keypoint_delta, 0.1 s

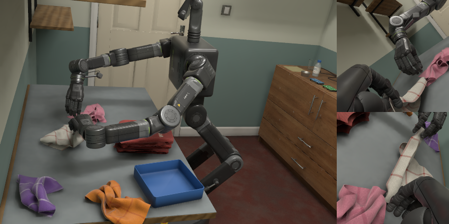R -339 734 1548, -4 100 1, 16 2 -99, 23, tips 15 27 124, 21 66 125, 4 66 125, -12 67 121, -27 69 109. L -264 696 1299, -31 77 56, 37 64 -67, 0, tips 6 -61 117, 22 -49 123, 3 -72 128, -12 -55 121, -28 -57 109. Base. Camera 784, 5 40 92, 99 -13 0

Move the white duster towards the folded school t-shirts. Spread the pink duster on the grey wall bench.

R507502483501500495494499504t500500500i500500500m500500500r500500500l500500500 L500500500502503497498498503t514479486i497512493m502518493r500500501l500500500 B500500500
